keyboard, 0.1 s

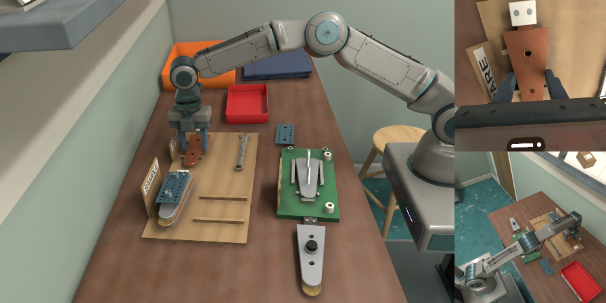R -134 585 868, 0 100 0, 99 0 -17, 49. Base. Camera 617, -4 58 82, 100 7 0

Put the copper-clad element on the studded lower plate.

> r11 x4
